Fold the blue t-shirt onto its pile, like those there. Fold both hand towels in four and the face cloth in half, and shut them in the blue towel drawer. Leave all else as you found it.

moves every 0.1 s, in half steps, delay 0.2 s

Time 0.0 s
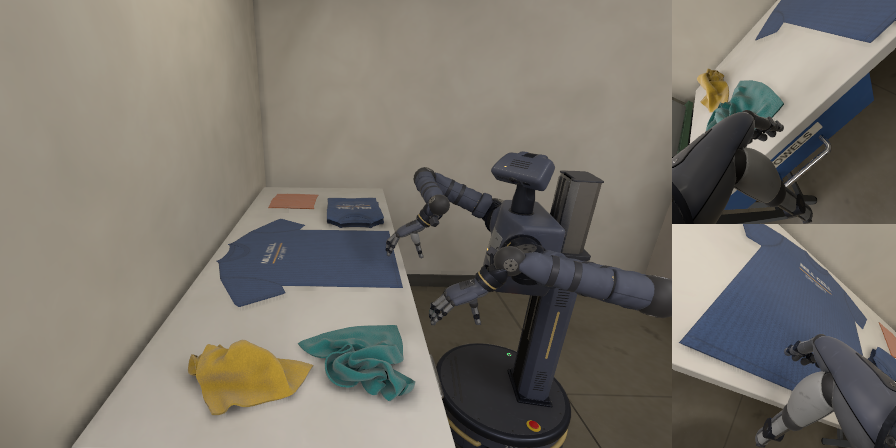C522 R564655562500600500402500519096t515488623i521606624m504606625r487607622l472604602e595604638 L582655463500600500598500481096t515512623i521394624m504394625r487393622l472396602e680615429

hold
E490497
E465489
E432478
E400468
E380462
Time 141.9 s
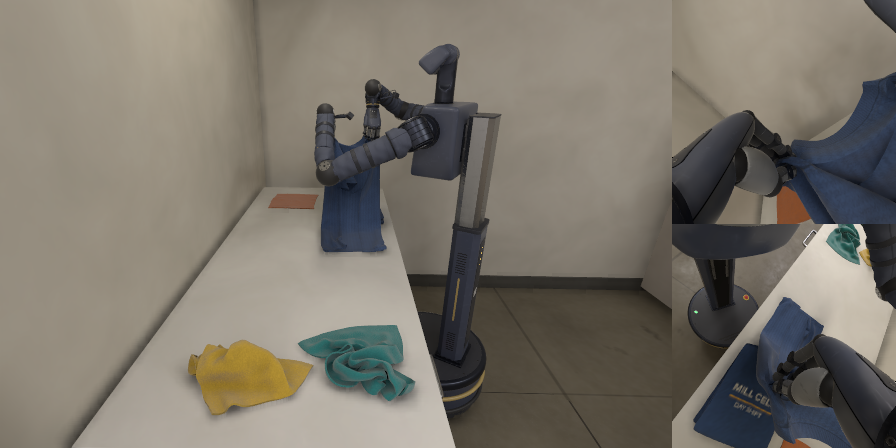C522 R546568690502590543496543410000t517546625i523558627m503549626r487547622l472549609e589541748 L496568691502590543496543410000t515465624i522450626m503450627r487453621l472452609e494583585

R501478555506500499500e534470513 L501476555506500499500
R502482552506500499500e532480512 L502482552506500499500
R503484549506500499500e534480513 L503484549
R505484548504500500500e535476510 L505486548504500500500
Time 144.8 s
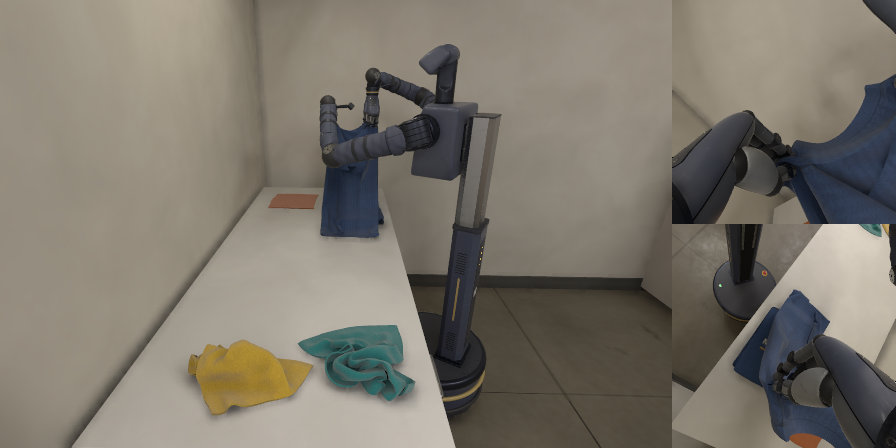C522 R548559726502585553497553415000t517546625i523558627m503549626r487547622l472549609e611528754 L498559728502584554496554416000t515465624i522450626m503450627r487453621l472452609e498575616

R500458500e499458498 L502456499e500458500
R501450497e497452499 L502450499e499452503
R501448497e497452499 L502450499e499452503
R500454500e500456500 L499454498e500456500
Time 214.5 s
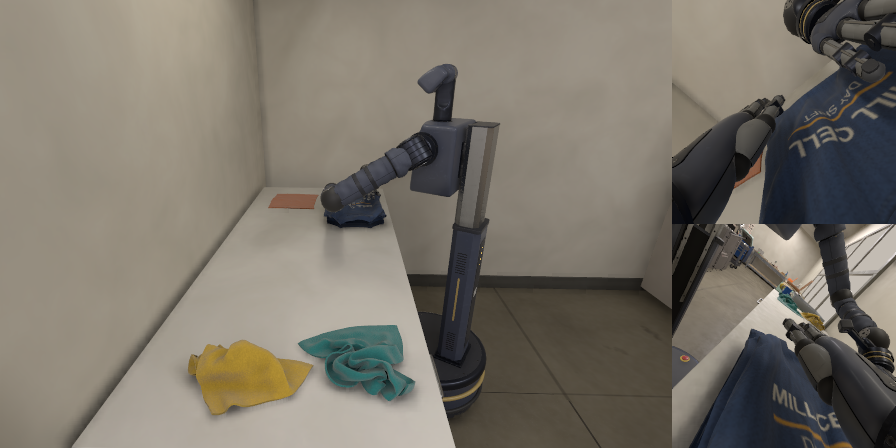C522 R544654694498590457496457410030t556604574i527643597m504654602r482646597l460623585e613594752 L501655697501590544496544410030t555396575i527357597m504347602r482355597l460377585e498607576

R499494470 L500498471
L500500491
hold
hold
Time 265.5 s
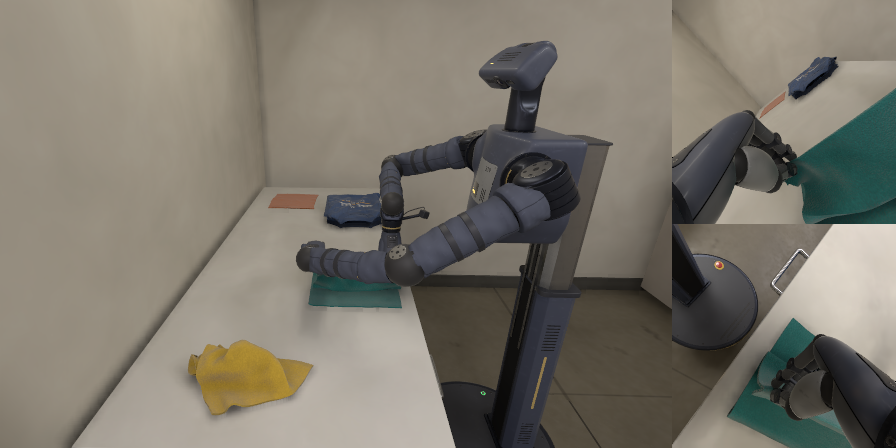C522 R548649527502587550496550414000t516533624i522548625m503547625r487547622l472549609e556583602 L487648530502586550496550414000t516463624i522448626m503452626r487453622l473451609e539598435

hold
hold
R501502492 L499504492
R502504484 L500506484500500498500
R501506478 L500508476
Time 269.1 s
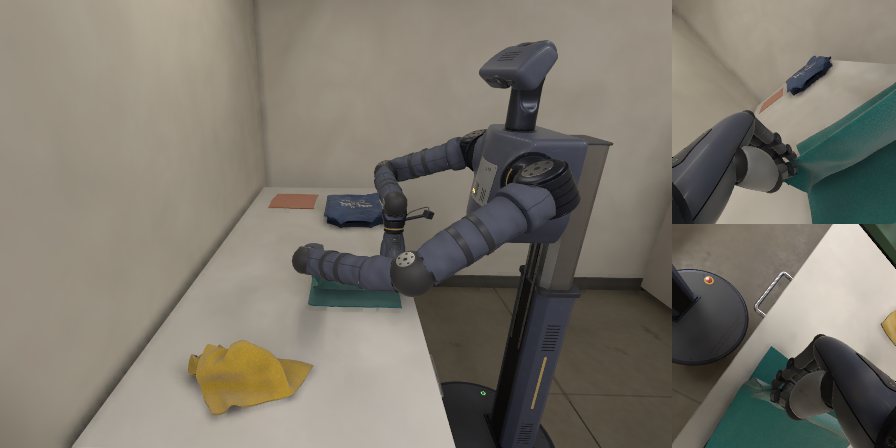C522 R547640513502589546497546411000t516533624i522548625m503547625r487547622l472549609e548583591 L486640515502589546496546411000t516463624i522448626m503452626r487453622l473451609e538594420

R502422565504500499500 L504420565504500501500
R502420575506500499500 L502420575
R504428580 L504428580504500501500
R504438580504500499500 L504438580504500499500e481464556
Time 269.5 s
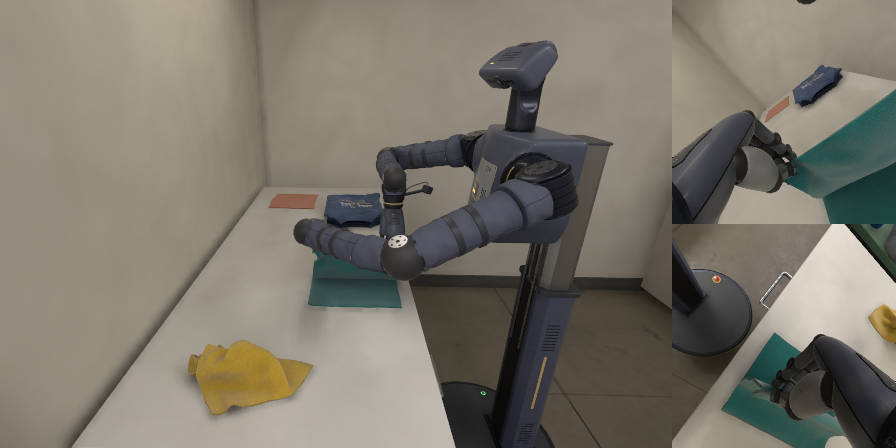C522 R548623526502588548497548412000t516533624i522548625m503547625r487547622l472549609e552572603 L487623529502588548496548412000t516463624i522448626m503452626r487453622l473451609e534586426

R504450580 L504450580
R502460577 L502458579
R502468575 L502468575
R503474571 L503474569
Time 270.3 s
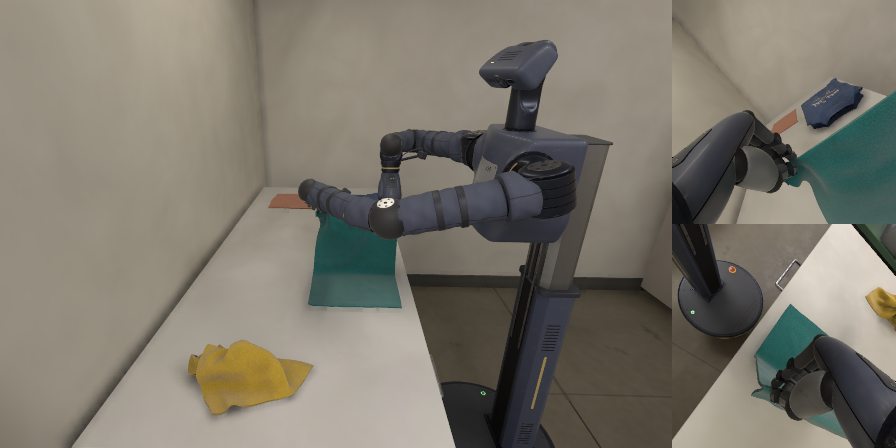C522 R549608556502587549497549413000t516533624i522548625m503547625r487547622l472549609e578561625 L488608559503587549497550413000t517463624i522448626m503452626r487453622l473451609e531576452

R499508518 L499506518
R501510516 L500510516
R502512512 L502514512
R501514508 L503516509e503500509
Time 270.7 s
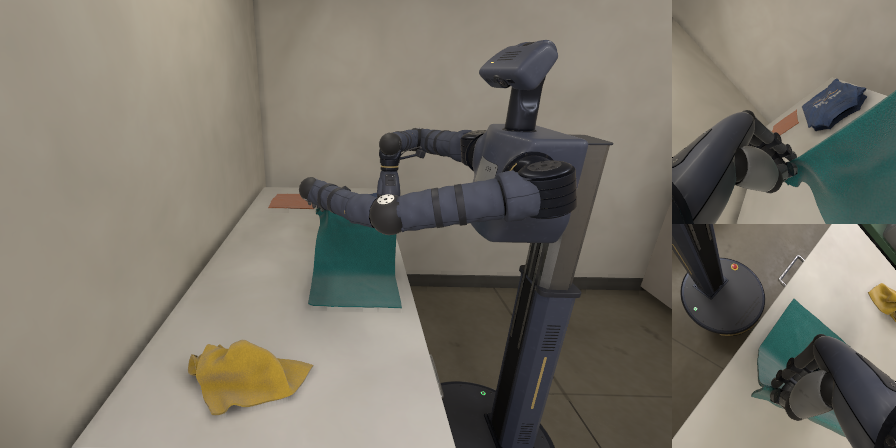C522 R549609561503587550497550413000t516533624i522548625m503547625r487547622l472549609e582561627 L488609563503587550497550413000t517463624i522448626m503452626r487453622l473451609e532577457

R500516502 L500514502
R500514500 L498512500
R500508500 L500510500
hold
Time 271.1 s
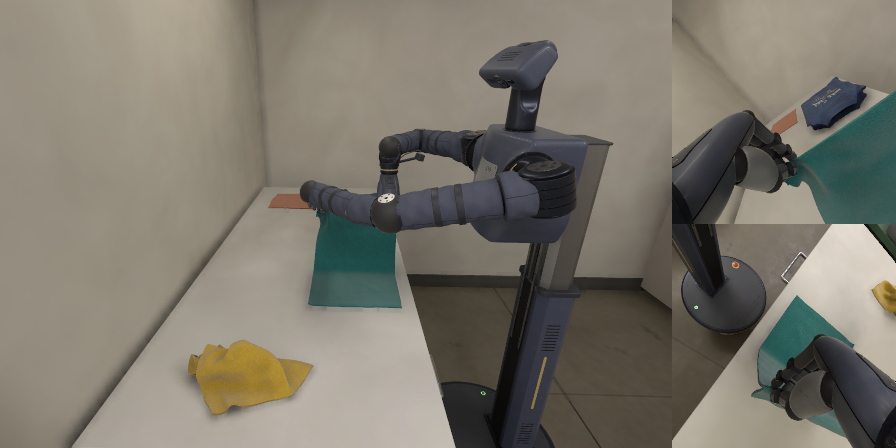C522 R549612562503587550497550413000t516533624i522548625m503547625r487547622l472549609e584562627 L488612564503587550497550413000t517463624i522448626m503452626r487453622l473451609e532577459

hold
hold
hold
R503504492500500502500 L501504492500500502500
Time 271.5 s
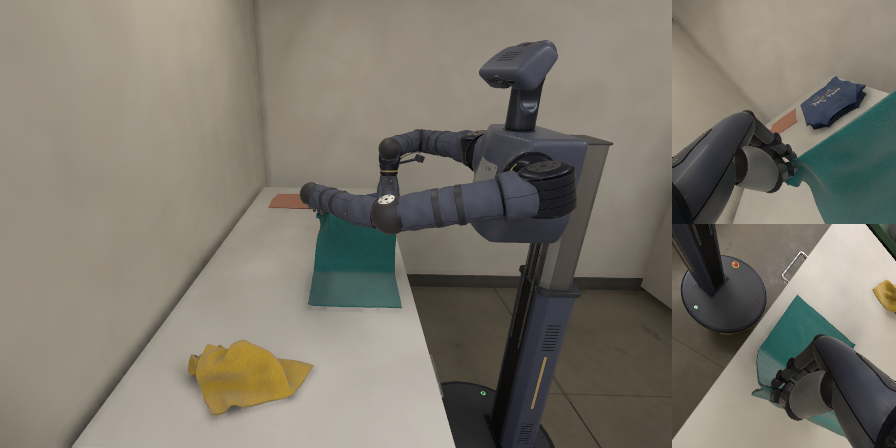C522 R549613562503587550497550413000t516533624i522548625m503547625r487547622l472549609e584562627 L488613565503587550497550413000t517463624i522448626m503452626r487453622l473451609e533578459

R504510485 L500508484
R503516480502500502500 L499514478
R499518478 L498518475502498500500
R498522473 L498522473
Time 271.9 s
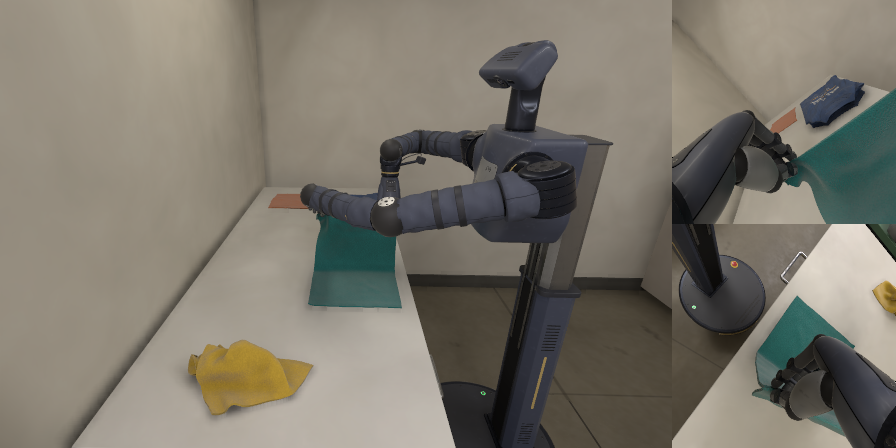C522 R550615560501587550497550413000t516533624i522548625m503547625r487547622l472549609e582564626 L488615562502587550496550413000t517463624i522448626m503452626r487453622l473451609e532579456

R498524471 L498526473500500500500
R499528469e470512483 L499528469
R499530465e467512481 L499530465
R500534462 L498534461
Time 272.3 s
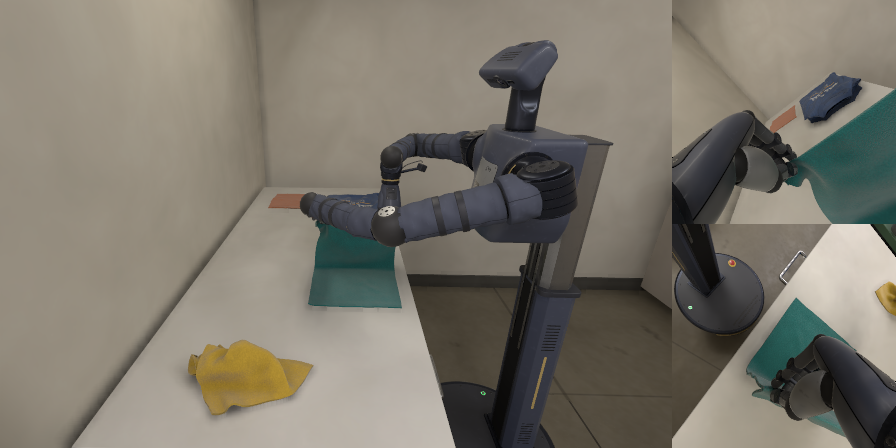C522 R549619554501586550496550414000t516533624i522548625m503547625r487547622l472549609e578566624 L488619557501587550497550413000t517463624i522448626m503452626r487453622l473451609e532582451

R499538457 L499536457
R499544453 L500542451
R498548447 L498548447
R499552441 L499554443e510526463
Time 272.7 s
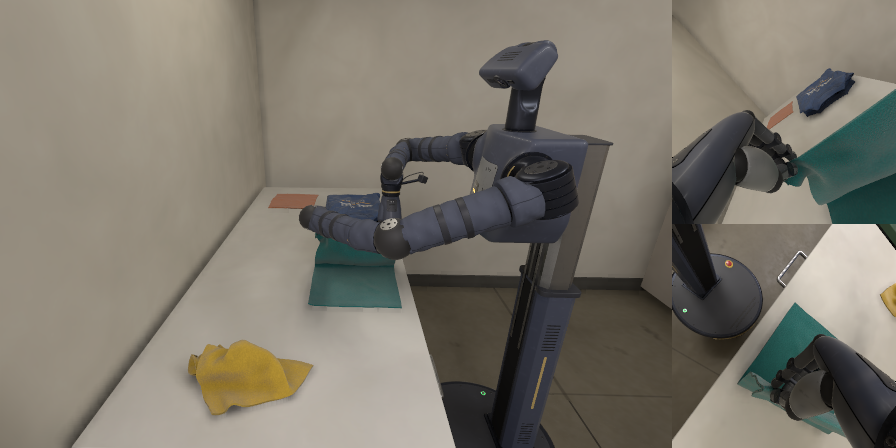C522 R549628545501586550496550414000t516533624i522548625m503547625r487547622l472549609e568572617 L487628547501587550497550413000t517463624i522448626m503452626r487453622l473451609e534589443

R497554439 L497556439
R497554439 L495554439
R499550441 L497552441
R498546447 L498548447
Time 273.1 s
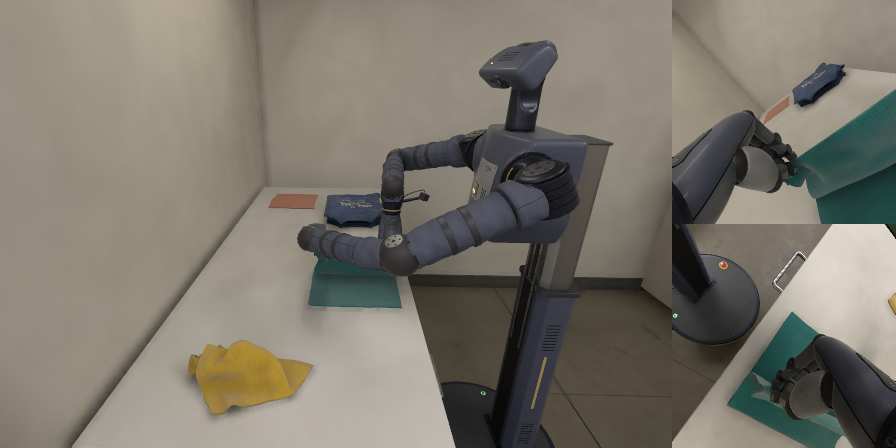C522 R548639534502586550497550414000t516533624i522548625m503547625r487547622l472549609e561579609 L487638536501587550497550413000t517463624i522448626m503452626r487453622l473451609e536593437

R498544449 L500544449
R500542451 L499540453
R499538455 L499538455
R500534460 L498534459
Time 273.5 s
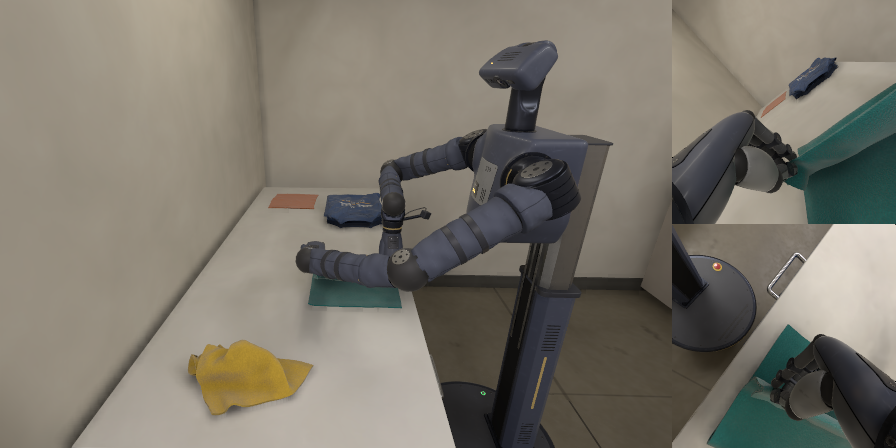C522 R548649522502586550497551414000t516533624i522548625m503547625r487547622l472549609e554587598 L487648524501587550497550414000t517463624i522448626m503452626r487453622l473451609e539599431

R500528464 L498530461e506506487
R499524467 L499524467
R498520471 L498520471
R500518476498500500500 L500518476498500500500
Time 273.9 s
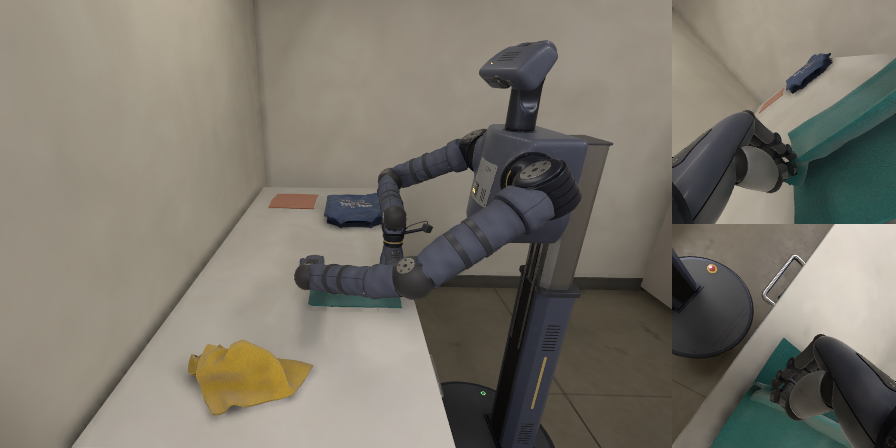C522 R547656513501586550496550414000t516533624i522548625m503547625r487547622l472549609e551594588 L486656515501587550497550414000t517463624i522448626m503452626r487453622l473451609e542602427

R501516478 L497516477
R499514482498500500500 L499514480498500500500
R499512482496500501500e496502489 L500512484498500500500
R500510486 L500508486496500499500
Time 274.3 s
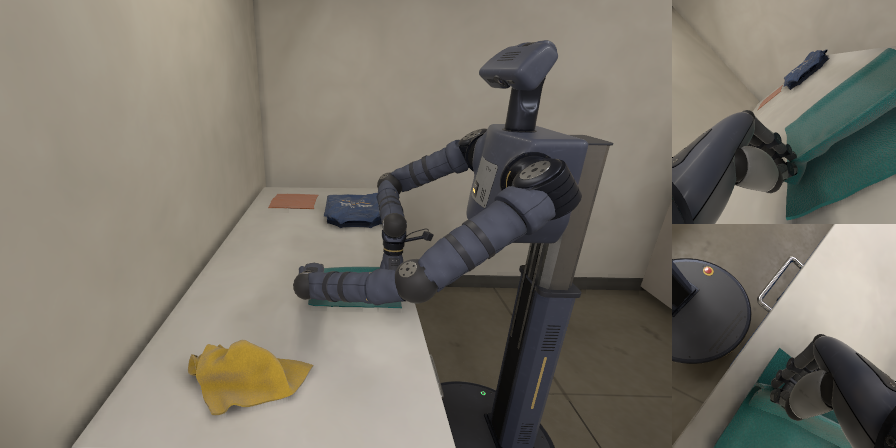C522 R547660508502587549497549413000t516533624i522548625m503547625r487547622l472549609e550596583 L486660510501587549497549413000t517463624i522448626m504452626r487453622l473451609e543603426

R500506488 L500506488
R500504490498500500500 L500506490
R499504492 L499506492498500502500
R501502496498500500500
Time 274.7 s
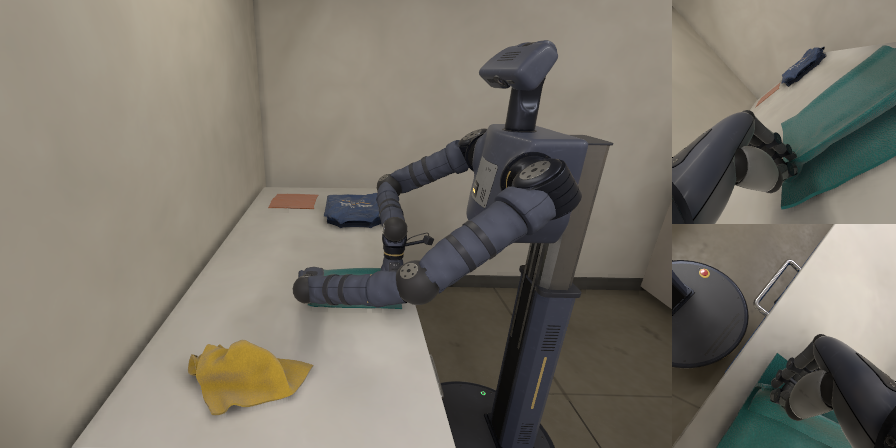C522 R547662505501588548496548412000t516533624i522548625m503547625r487547622l472549609e550597581 L486661507502588548497548412000t517463624i522448626m504452626r487453622l473451609e543604425

hold
hold
hold
hold
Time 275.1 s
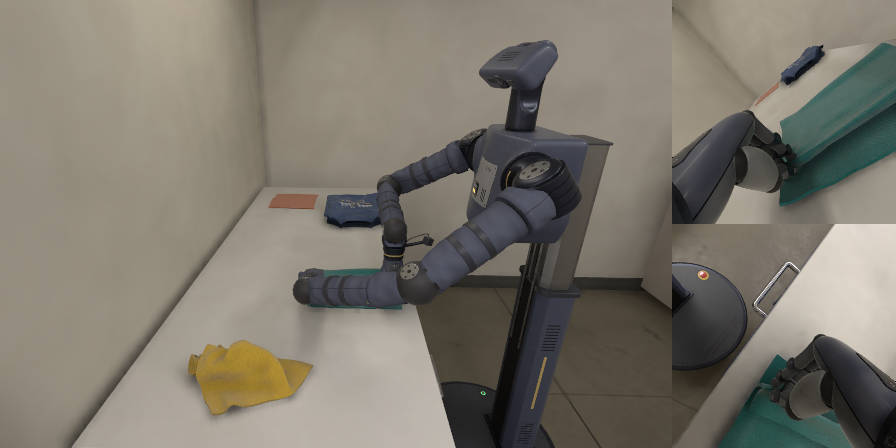C522 R547662504501588547497547412000t516533624i522548625m503547625r487547622l472549609e550597581 L486662507501588547497547412000t517463624i522448626m504452626r487453622l473451609e544603424

Rt505542478i497479488m502490494r500502500l500502500 Lt504459477i496525487m502511493r500499500l499498500
Rt502524490i499496497m501502498r500509501l499507501 Lt501478490i498510495m501499497r499491500l500494500
Rt500502498i500512500m500515500r499516500l499517501 Lt499501498i499490500m500486499r500484500l500486501
Rt500492500i500517500m500515500r500519501l500518500 Lt499510500i499487500m501483500r500483500l500483500
Rt500488501i499516499m501517500r500511499 Lt498514501i499484499m501484500l500490500
Ri499510500m501509500r501505499l501506499 Li499491499r500494500l500493499
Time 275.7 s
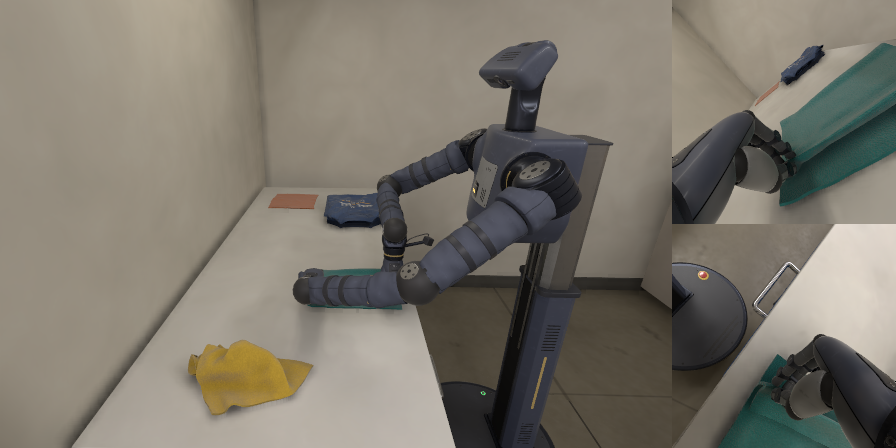C522 R547662504501588547497547412004t515537623i522556625m503556625r487559622l471560610e550597581 L486662507501588547497547412004t516462623i522443626m503444625r487441622l472441610e543603424

Rt500497500i500503500m501504500 Lt500504500i500497499m501497500l500496500
Ri500499501r500501500 Li500501500m500501500
Rt500501500 Lt500499500i500502500
hold
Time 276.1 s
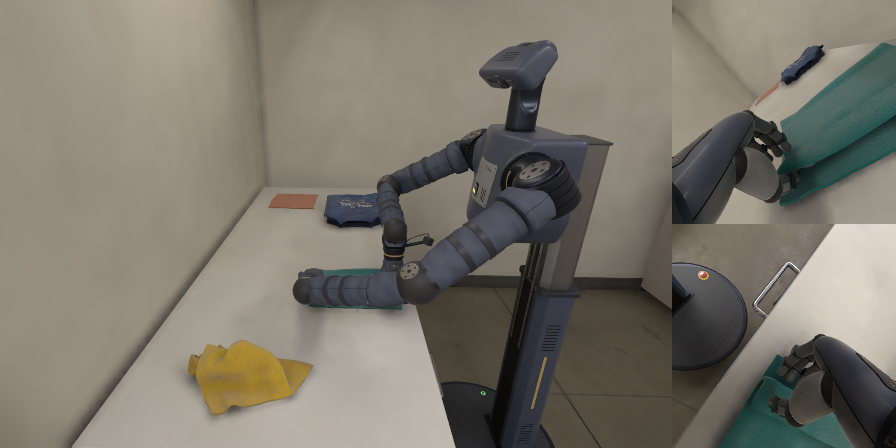C522 R547662504501588547497547412027t515526624i521568625m504568625r488567621l472569609e550597581 L486662507501588547497547412028t515474624i521432625m504432625r487433622l472431609e543603424

hold
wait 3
R500494502488500500500t500491501i500509500m500509501r500509500l500509500 L500494502490500498500t500509500i500491500m500491500r500491500l500491500
R501486504478500501500t500482501i500517500m500517501r500517500l500518500 L499488504478502499500t500517500i500482500m500483500r501487500l501486500
R502482510469500501500t500484500m500515500r500516500 L501480508469502501500r501487500
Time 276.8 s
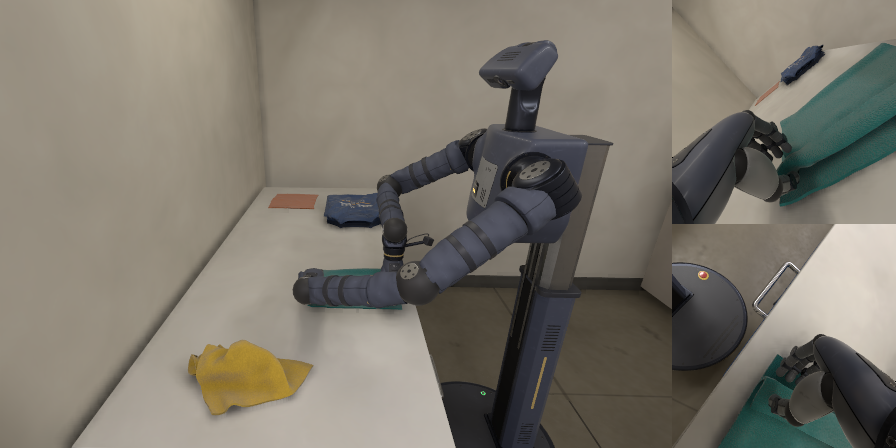C522 R547662504501589546497546411026t515527624i521567626m504567625r487567621l472569609e551597583 L486662507501589546497546411026t515474624i521433625m504433625r487432622l472430610e543603424

R502482512464500500500 L502480510464500500500m500491500r500490500l501493500e466442497
R500480512461502502500 L502478512462500500500l500495499
R500480512461502502500m500501500 L500478514461500502500
R502482514464500500500i500501500 L502480514465500503500
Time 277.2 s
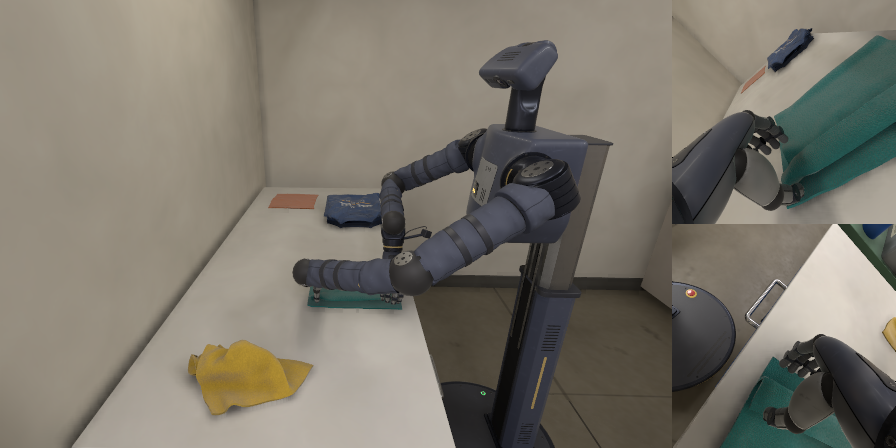C522 R547658505501597524496524403059t515510624i521583626m504584625r487585621l472587609e559596597 L486659507502597524496524403059t515490624i521416625m504416625r488417622l473416610e536591424

R501484516467500501500 L500482514467500501500
R500488514473500502500 L500486514474500500500
R500490512480500501500 L500488512480500501500
L499494504488500502500
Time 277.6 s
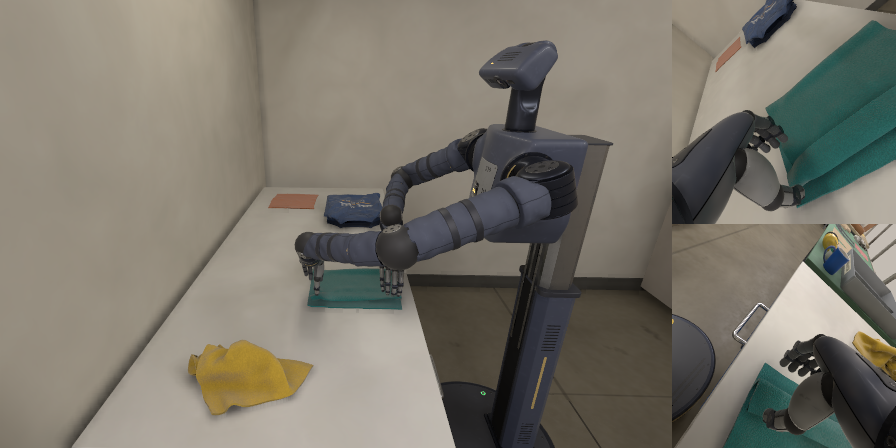C522 R547655507500600501496501400060t515509624i521584626m504584625r487585621l472587609e567595606 L486655509501600501496501400060t515491624i521416625m504416625r487415622l473413609e532583429

R500498502496500499500
R500500498
hold
hold
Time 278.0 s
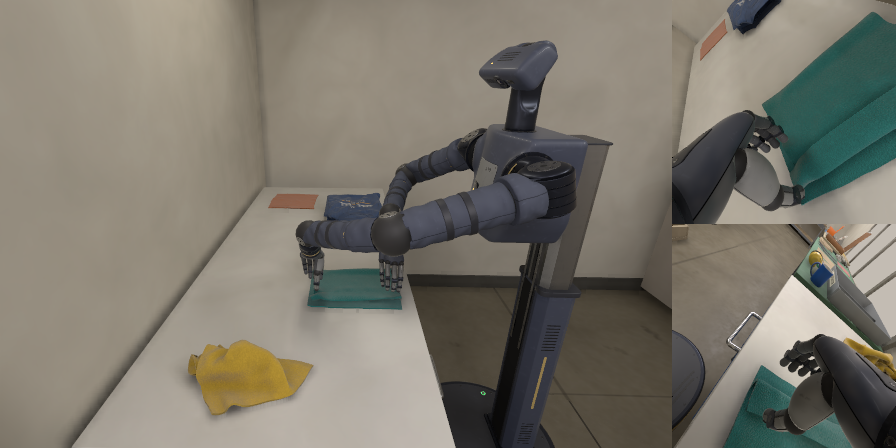C522 R547654508499600491496491401060t515509624i521584626m504584625r487585621l472587609e571593610 L486654510500600491496491400060t515491624i521416625m504416625r487415622l473413609e530579433

L502500502
R502500500
R504502501
hold
